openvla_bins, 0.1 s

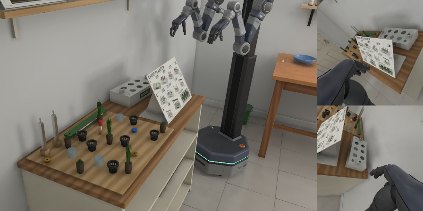R 146 -520 2125, -5 89 45, -80 23 -56, 96, tips 15 -12 123, 23 106 124, 6 106 125, -10 40 66, -21 39 60. L 369 -425 1900, -5 89 45, 80 -23 56, 96, tips 15 12 123, 21 -106 124, 4 -106 125, -13 -107 122, -28 -104 102. Base. Camera 835, 5 -89 -45

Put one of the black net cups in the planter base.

128 128 128 128 128 128 255 128 128 128 128 128 128 128 128 128 128 128 128 128 128 128 128 128 128 128 128 128 255 128 128 128 128 128 128 128 128 128 128 128 128 128 128 128 140 146 128
